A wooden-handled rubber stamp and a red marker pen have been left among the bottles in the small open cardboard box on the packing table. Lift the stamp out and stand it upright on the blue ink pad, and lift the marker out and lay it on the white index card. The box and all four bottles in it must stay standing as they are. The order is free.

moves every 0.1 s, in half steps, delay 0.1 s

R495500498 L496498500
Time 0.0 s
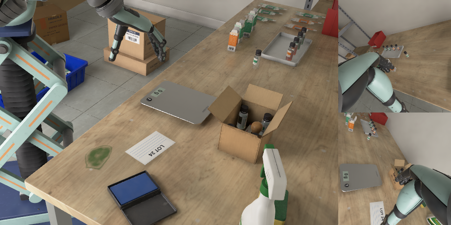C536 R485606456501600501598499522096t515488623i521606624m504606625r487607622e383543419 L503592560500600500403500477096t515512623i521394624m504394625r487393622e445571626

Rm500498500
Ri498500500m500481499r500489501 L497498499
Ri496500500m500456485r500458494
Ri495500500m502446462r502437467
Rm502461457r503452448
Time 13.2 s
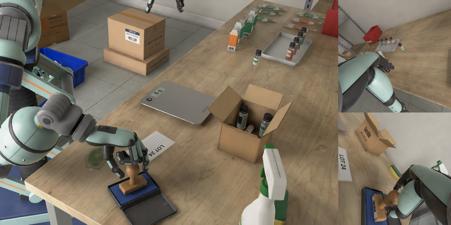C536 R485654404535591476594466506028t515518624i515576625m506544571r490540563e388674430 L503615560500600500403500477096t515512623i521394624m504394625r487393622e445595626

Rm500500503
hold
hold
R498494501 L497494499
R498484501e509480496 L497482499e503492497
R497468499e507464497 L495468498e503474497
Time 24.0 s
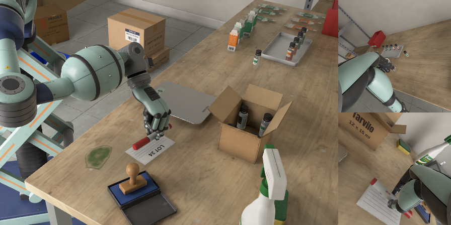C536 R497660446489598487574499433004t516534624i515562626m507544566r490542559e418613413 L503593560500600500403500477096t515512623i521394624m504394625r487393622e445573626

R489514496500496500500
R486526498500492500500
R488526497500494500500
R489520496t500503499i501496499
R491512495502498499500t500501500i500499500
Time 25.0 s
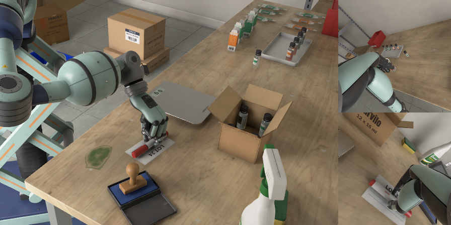C536 R495667446489599487578500437006t515532624i515563626m507544566r490542559e416612412 L503593560500600500403500477096t515512623i521394624m504394625r487393622e445573626

Rt500492500i500506500m500498504r500499504
Rt500491500i500508500r500499505
Rm499499503r500499504
Rm499501504r500500503
hold
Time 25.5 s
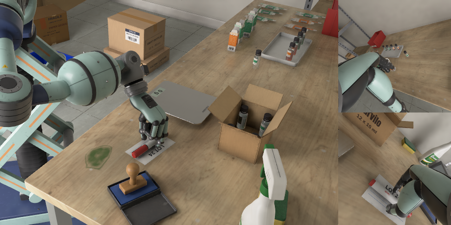C536 R495667446489599487578500437020t515523624i516572626m506543572r490540565e416612412 L503593560500600500403500477096t515512623i521394624m504394625r487393622e445573626

hold
hold
R495478494t500497500i500502499
R491456491t500494500i500505499
R482434488497502499500m500500501
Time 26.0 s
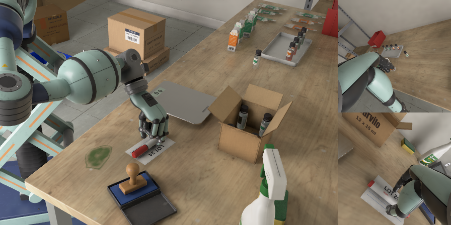C536 R495662446489599487578500437024t515520624i516574625m506543574r490541566e416609411 L503593560500600500403500477096t515512623i521394624m504394625r487393622e445573626

R472422486498502501500e500498500
R465426485e490524502
R460440485503500501500e485526500
R464452488502500499500e489504496
R470462492e501486497
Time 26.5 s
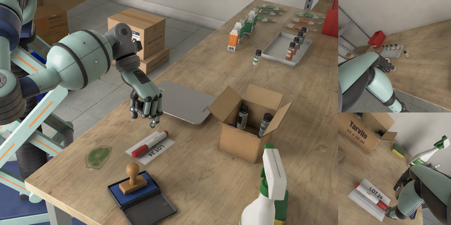C536 R488644444489599487577500436028t515517624i516577625m506543574r490541566e411612410 L503593560500600500403500477096t515512623i521394624m504394625r487393622e445573626

R480474496e509476496
R490486498e515468495
R495496498
hold
hold
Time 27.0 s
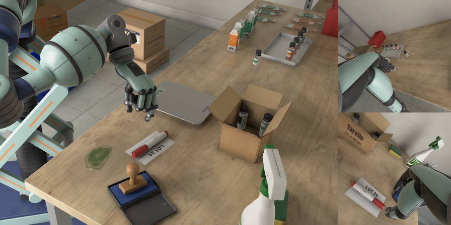C536 R487642444489599487577500437028t515517624i516577625m506543574r490541566e410613410 L503593560500600500403500477096t515512623i521394624m504394625r487393622e445573626

hold
hold
R496498500
hold
hold
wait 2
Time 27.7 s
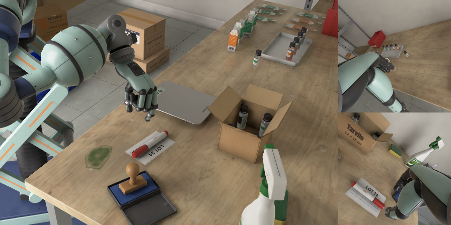C536 R487642444489598487577500437028t515517624i516577625m506543574r490541566e411612410 L503593560500600500403500477096t515512623i521394624m504394625r487393622e445573626

hold
hold
hold
hold
hold
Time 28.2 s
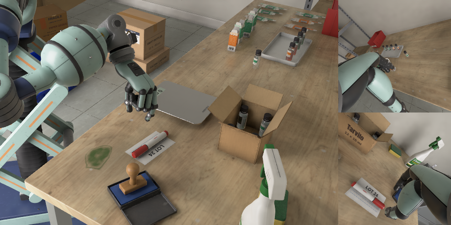C536 R487642444489598487577500437028t515517624i516577625m506543574r490541566e410612410 L503593560500600500403500477096t515512623i521394624m504394625r487393622e445573626

done
